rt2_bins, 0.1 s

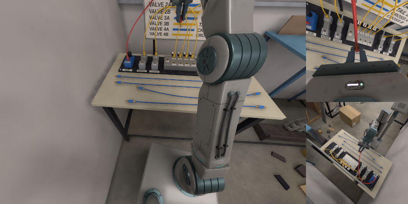R 595 186 318, 40 0 -91, 47 -86 21, 14. Base. Camera -4 168 454, 59 14 -79, 24 -97 0

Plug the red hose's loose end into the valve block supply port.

0 139 136 115 135 121 122 254 128 128 128
